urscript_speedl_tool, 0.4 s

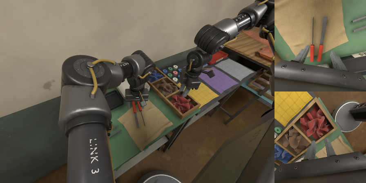R 265 473 440, 1 100 0, 13 0 -99, 29. L 18 554 396, 0 100 0, -100 0 -8, 68. Base. Camera 615, 3 74 67, 100 -5 0

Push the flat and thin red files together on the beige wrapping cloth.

speedl(in_tool([0.000, 0.000, 0.000, 0.00, 0.00, 0.00]), a=5) # right
rq_move(189) # right
speedl(in_tool([-0.043, -0.021, 0.047, -0.01, 0.00, -0.24]), a=5) # left
rq_move(91) # left
set_base([0.000, 0.000, 0.000])
